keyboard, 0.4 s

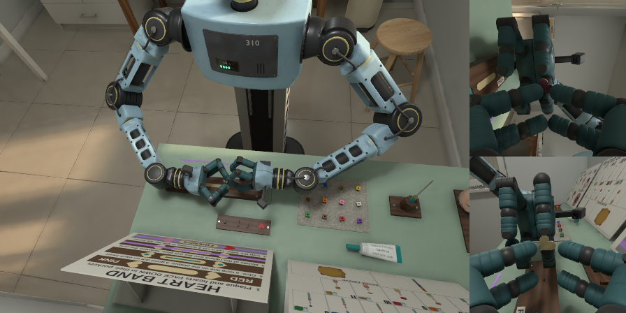R -91 773 365, 99 2 -15, -15 7 -99, 19, tips 19 -18 109, 19 17 109, -19 17 109, -19 -18 109. L -103 750 386, -99 0 16, 0 -100 0, 5, tips 19 9 109, 19 -12 110, -19 -7 108, -19 8 108. Base. Camera 862, -9 86 50, 99 10 0

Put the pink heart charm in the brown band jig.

R> x10 thumb 0 6 0 index 0 -5 0 middle 0 -5 0 ring 0 5 0 L> x4
